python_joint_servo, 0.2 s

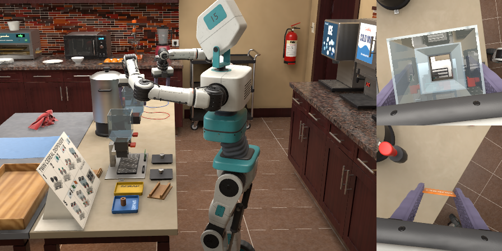R joints 114 51 -109 85 -87 90 -101, 546 -367 1065, 14 -15 -98, -74 -67 0, 63. L joints 97 23 -77 78 97 -88 -11, 543 35 1108, 12 -30 -95, -93 -36 -1, 110. Torso joints 398. Base. Camera -427 1995 1713, 30 -90 -32, -95 -32 0
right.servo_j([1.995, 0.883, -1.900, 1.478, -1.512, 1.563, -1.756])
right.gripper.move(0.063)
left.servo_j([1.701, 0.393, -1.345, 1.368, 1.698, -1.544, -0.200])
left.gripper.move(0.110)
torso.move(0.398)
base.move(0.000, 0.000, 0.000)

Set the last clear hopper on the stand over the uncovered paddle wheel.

right.servo_j([1.994, 0.884, -1.901, 1.479, -1.513, 1.562, -1.755])
right.gripper.move(0.057)
left.servo_j([1.691, 0.486, -1.331, 1.351, 1.713, -1.579, -0.306])
left.gripper.move(0.102)
torso.move(0.399)
